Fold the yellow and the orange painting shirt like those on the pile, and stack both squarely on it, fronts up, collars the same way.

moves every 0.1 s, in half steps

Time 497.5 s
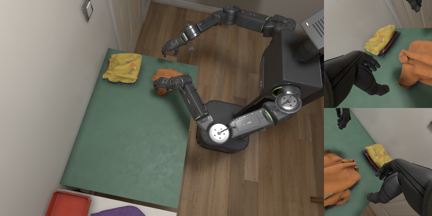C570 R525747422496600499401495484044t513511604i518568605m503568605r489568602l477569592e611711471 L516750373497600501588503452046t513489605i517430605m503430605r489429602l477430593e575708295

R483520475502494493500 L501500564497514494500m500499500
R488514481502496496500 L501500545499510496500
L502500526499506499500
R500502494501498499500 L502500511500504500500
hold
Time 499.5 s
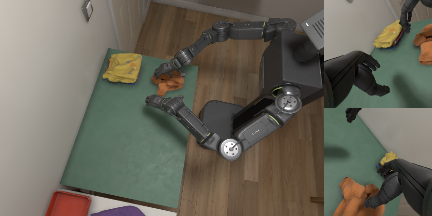C570 R517752386500600500400500495069t512498604i518580605m503580605r489581602l477579590e595712442 L505744340492599506580510440049t513491605i517430605m503429605r489429602l477430593e583703276

R495540453500510503500 L486478410505506506500
R495548456499510501500 L487476412505506506500
R496554460500510500500 L488476416505508506500
R497554464500510500500 L488478424503508506500
R497550470500508500500e498506450 L489480434503506506500
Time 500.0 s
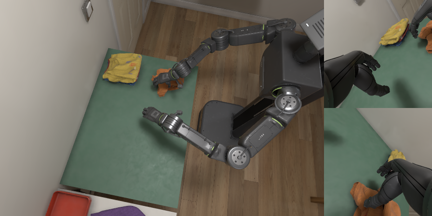C570 R515763377500600500400500502069t512498604i518580605m503580605r489581602l477579590e594716430 L501740322488599510576516437049t513491605i517430605m503429605r489429602l477430593e589701268

R500542479499506501500e496498463 L492484450501504504500
R501528486499504501500e495492474 L496486466
R502516493 L501492483501502501500
L502494493
hold
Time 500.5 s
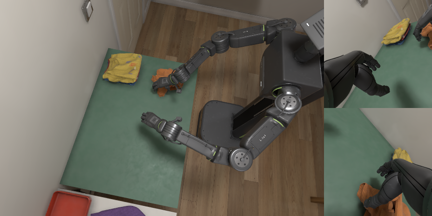C570 R515768374500600500400500505069t512498604i518580605m503580605r489581602l477579590e594715425 L500738316487598512574518436049t513491605i517430605m503429605r489429602l477430593e591700266

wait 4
R504496504 L503498503
hold
hold
L503496503
hold
hold
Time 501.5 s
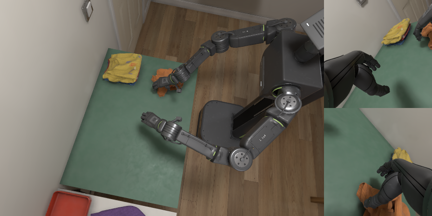C570 R515768375500600500400500505069t512498604i518580605m503580605r489581602l477579590e594715426 L500738316487598512574518436049t513491605i517430605m503429605r489429602l477430593e591700266

L503498503
R503504503
R504512502
R506526503e497498494
R508538503e499502493
R510548505e502508490
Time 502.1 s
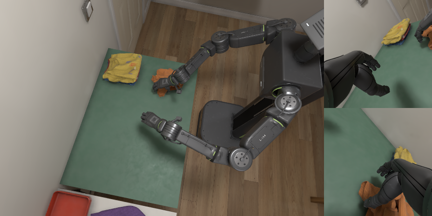C570 R515772375500600500400500505069t512498604i518580605m503580605r489581602l477579590e594715425 L500738316487598512574518436049t513491605i517430605m503429605r489429602l477430593e591701266

R510554505
R510550505
R510540505
R508526503
hold
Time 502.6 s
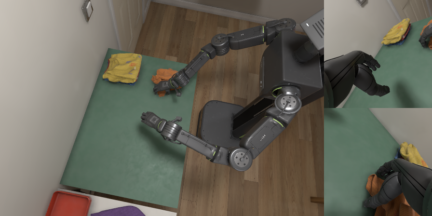C570 R517782375500600500400500505069t512498604i518580605m503580605r489581602l477579590e596719424 L500738316487598512574518436049t513491605i517430605m503429605r489429602l477430593e591700266

hold
hold
R501498501
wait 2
Rt500503500i500497500m500497500r500497500l500496501
Rt500506500i500495500m500495500r500494500l500494502
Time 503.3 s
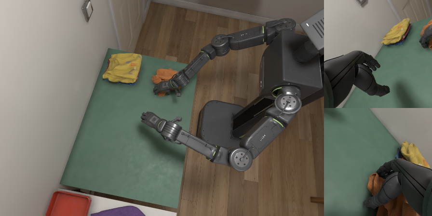C570 R517783375500600500400500505068t512499604i518580605m503580605r489581602l477578591e596719423 L500738316487598512574518436049t513491605i517430605m503429605r489429602l477430593e591701266

Ri500495500m500495500
Rt500505500i500495500m500495500r500495500l499497500
Rt500505500i500495500m500495500r500495500l499499499
Rt500505500i500495500m500495500r500495500l499500499
Rt500505500i500495500m500495500r500495500l499502498
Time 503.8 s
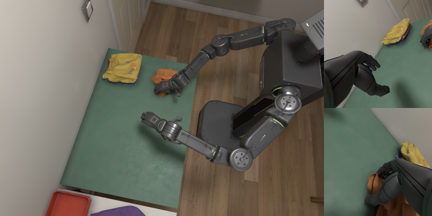C570 R517782375500600500400500505052t513507604i518571605m503572605r489572602l478568593e596719423 L500738316487598512574518436049t513491605i517430605m503429605r489429602l477430593e591701266

Rt500505500i500495500m500495500r500495500l499503498
Rt500505500i500495500m500495500r500495500
Rt500504500i500495500m500495500r500495500l500498499
Rt500504500i500495500m500495500r500495500l500495500
Rt500504500i500495500m500495500r500495500l500494500
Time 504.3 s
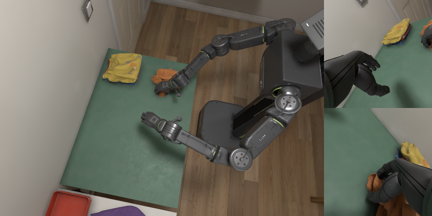C570 R517782375500600500400500505038t513513604i518564605m503564605r489564602l477568592e596719423 L500738316487598512574518436049t513491605i517430605m503429605r489429602l477430593e591701266

Rt500504500i500495500m500495500r500495500l500494500
Rt500504500i500495500m500495500r500495500l500495500
Rt500504500i500495500m500495500r500495500l500495500
Rt500504500i500495500m500495500r500495500l500495500
Rt500504500i500495500m500495500r500495500l500495500
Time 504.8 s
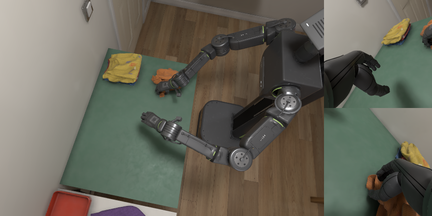C570 R517782375500600500400500505025t513519604i518556605m503557605r489557602l477559592e596719423 L500738316487598512574518436049t513491605i517430605m503429605r489429602l477430593e591701266

Rt500504500i500495500m500495500r500495500l500495500
Rt500505500i500495500m500495500r500495500l500495500
Rt500505500i500495500m500495500r500495500l500495500
Rt500505500i500495500m500495500r500495500l500495500
Rt500505500i500495500m500494500r500495500l500495500
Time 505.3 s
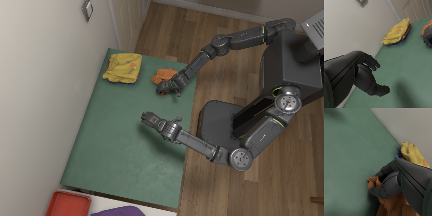C570 R517782375500600500400500505011t513525605i518549606m503549606r489549602l476552592e596719423 L500738316487598512574518436049t513491605i517430605m503429605r489429602l477430593e591701266

Rt500505500i500494500m500494500r500495500l500495500
Rt500505500i500494500m500494500r500495500l501495500
Rt500506500i500494499m500494500r500494500l501495500
Rt500506499i500493498m500493499r500494500l500495500
Rt500508499r500495500l500495500
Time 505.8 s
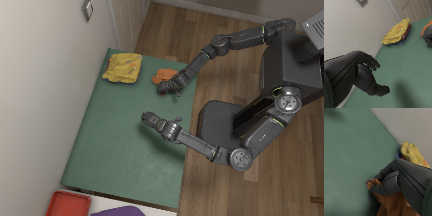C570 R517782375500600500400500505002t513528606i518544606m503543607r489541603l477544592e596719423 L500738316487598512574518436049t513491605i517430605m503429605r489429602l477430593e591700266

Rt500509498m501496498l500496500
Rt501519494i498490497m501494497
Rt502527489i498486494m501491495
Rt503528488i498485493
hold
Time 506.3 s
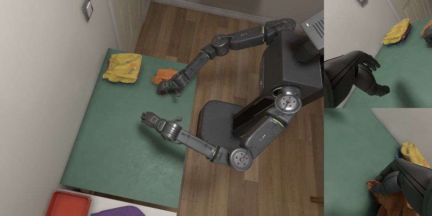C570 R517782375500600500400500505001t511529606i516543605m502542607r489539603l477540592e596719423 L500738316487598512574518436049t513491605i517430605m503429605r489429602l477430593e591701266

Ri500485493
Ri499484493
hold
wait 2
R504488502500500503500
R506474503501500504500
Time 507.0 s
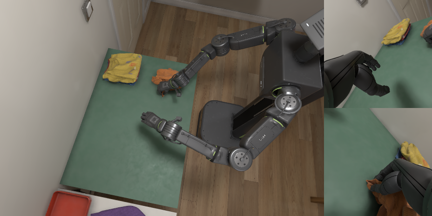C570 R517782375500600500400500505000t513530606i518543606m501542607r489539603l477540592e596719424 L500738316487598512574518436049t513491605i517430605m503429605r489429602l477430593e591701266

R508450503501500510500
R510430505501500513500
R511408503501498516500
R510394505501498518500e491462549
R513384505500496521500
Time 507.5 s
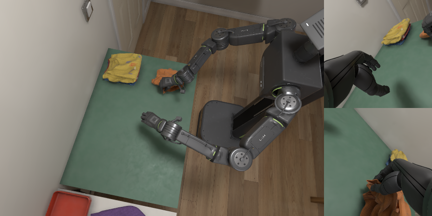C570 R518767376490600501401490504000t513530605i518543606m501542607r489539603l477540592e595715433 L500738316487598512574518436049t513491605i517430605m503429605r489429602l477430593e591701266

R513380505500496521500
R513382505500496521500
R513388505499498523500
R513394505500498524500e496464528
R513396505500498527500e496462528
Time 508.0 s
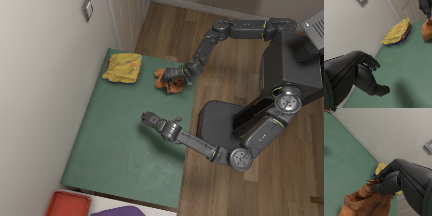C570 R520743376474596500404474502000t513530605i518544606m501542607r489539603l477540592e594708441 L500738316487598512574518436049t513491605i517430605m503429605r489429602l477430593e591700266

R513394505502498528500
R514390506500498530500
R514386506500496533500
R515386508500498535500e500464524
R514390506500498535500
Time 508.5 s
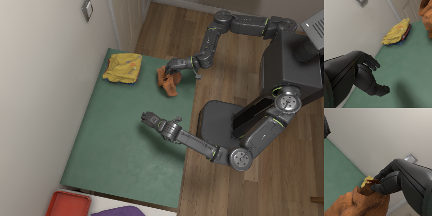C570 R521720377453588500412453500000t513530605i518544606m501542607r489539603l477540592e593700447 L500738316487598512574518436049t513491605i517430605m503429605r489429602l477430593e591701266

R514398506500498533500
R511410506500498530500
R510422505499498525500
R508442506499498520500e500480506
R507460505499500514500
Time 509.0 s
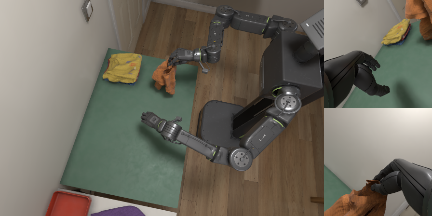C570 R522701378436576499424436499000t513531605i518544606m501542607r489539603l477540592e594695450 L500738316487598512574518436049t513491605i517430605m503429605r489429602l477430593e591701266

R506476503m503490495
hold
hold
hold
hold
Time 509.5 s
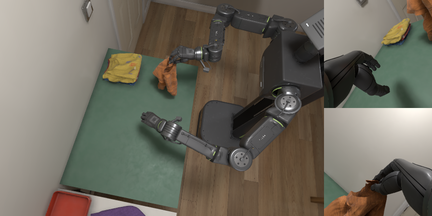C570 R523698378433574499426433499000t513531605i518544606m501542607r489539603l477540592e594693451 L500738316487598512574518436049t513491605i517430605m503429605r489429602l477430593e591701266

hold
hold
hold
hold
hold
